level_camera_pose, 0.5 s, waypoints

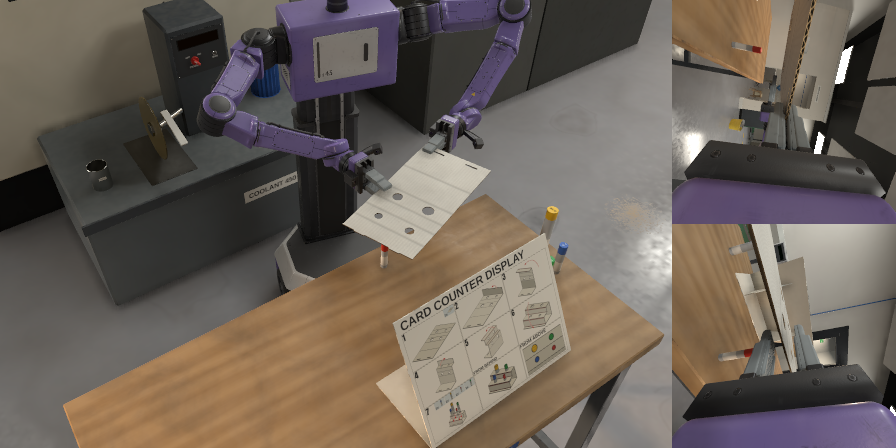R 108 1077 1238, 61 1 -79, -2 -100 -2, 30. L 236 1071 1395, -60 0 -80, 0 -100 0, 6. Base. Camera 2127, -1 69 72, 100 2 0
R527769559561501421498400498030 L559768599440500420500400500006 B500500500

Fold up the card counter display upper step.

R527769559561501421498400498000 L559768599440500420500400500040
